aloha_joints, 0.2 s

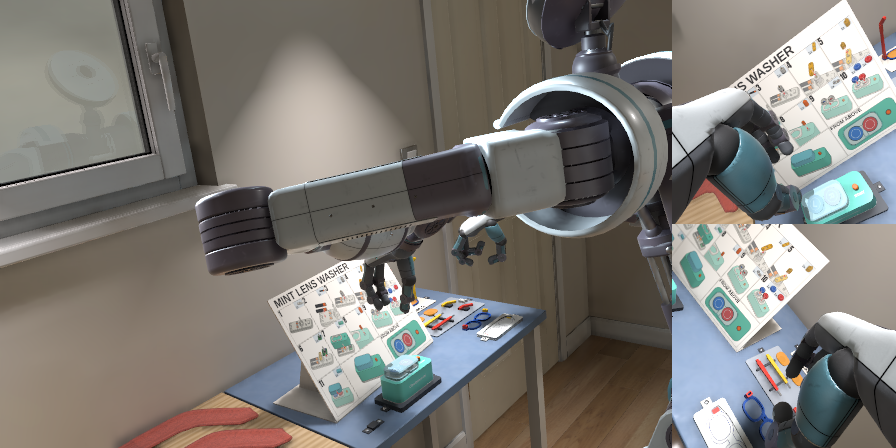R joints 13 51 -4 132 52 -75 6, 505 -281 181, 0 0 -100, 86 50 0, 21, tips 24 29 133, 25 86 135, 9 54 92. L joints 101 52 -107 143 34 -85 100, 485 112 228, 2 0 -100, -100 -2 -2, 40, tips 21 -28 153, 34 -88 154, 9 -89 155. Torso joints 533. Base. Camera -361 1078 740, 69 -68 -24, -72 -68 -14
[1.760, 0.903, -1.863, 2.501, 0.595, -1.486, 1.742, 0.34, 0.021, -0.028, 0.153, 0.034, -0.088, 0.154, 0.009, -0.089, 0.155, 0.230, 0.885, -0.064, 2.306, 0.911, -1.306, 0.099, 0.17, 0.024, 0.029, 0.133, 0.025, 0.086, 0.135, 0.009, 0.054, 0.092, 0.533, 0.000, 0.000, 0.000]

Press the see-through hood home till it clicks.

done
